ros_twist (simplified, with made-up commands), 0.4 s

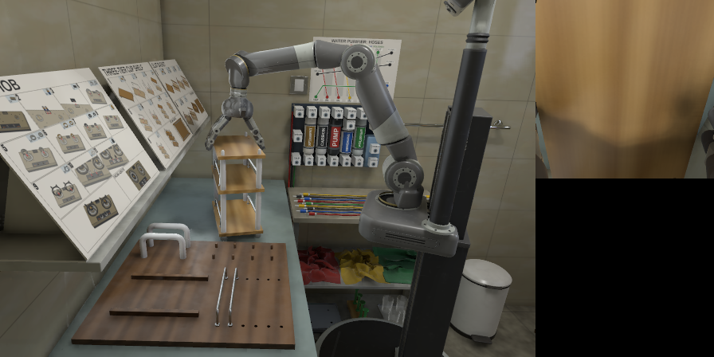R 648 60 316, 5 3 -100, 82 56 6, 152, tips 0 -100 172, 30 97 174, 0 97 174, -30 98 174. Camera 68 1226 647, 34 -88 -33, -93 -37 3

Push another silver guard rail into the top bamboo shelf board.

twist: {linear: {x: -0.030, y: 0.040, z: 0.168}, angular: {x: 0.02, y: -0.05, z: -0.02}}
gripper: {position: 0.148}
thumb: {thumb_x: 0.000, thumb_y: 0.027, thumb_z: 0.009}
index: {index_x: 0.000, index_y: -0.041, index_z: 0.010}
middle: {middle_x: 0.000, middle_y: -0.041, middle_z: 0.010}
ring: {ring_x: 0.000, ring_y: -0.046, ring_z: 0.010}
